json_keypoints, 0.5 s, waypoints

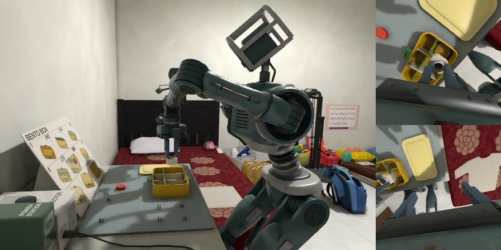R 340 -281 240, 0 0 -100, 0 -100 0, 110. L 377 -58 126, 0 0 -100, -93 -36 0, 27. Base. Camera 451 1020 422, -13 -98 -16, -99 12 1
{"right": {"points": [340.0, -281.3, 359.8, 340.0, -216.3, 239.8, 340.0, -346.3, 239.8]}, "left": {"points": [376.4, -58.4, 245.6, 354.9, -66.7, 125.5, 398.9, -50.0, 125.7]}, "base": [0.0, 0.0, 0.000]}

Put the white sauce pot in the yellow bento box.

{"right": {"points": [340.1, -281.3, 359.7, 340.1, -216.3, 239.8, 340.1, -346.3, 239.7]}, "left": {"points": [368.5, -71.3, 221.6, 351.1, -78.9, 101.6, 386.2, -64.8, 101.5]}, "base": [-0.1, 0.2, 0.000]}
